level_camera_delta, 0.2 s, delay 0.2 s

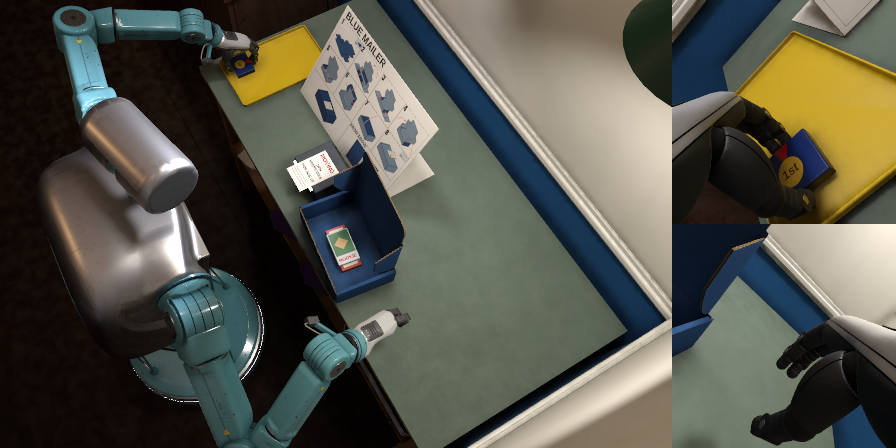R 119 1264 281, 23 96 14, 83 -27 48, 56, tips 15 12 125, 21 82 126, 4 82 126. L -262 1385 1089, 0 100 0, -89 0 -45, 52, tips 15 -13 124, 21 -81 125, 4 -81 125. Base. Camera 1407, 1 92 39, 100 -1 0

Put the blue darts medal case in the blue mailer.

R500500500500500500501t501501500i500500500 L498460492500500500483t501484498i499512499m501507499
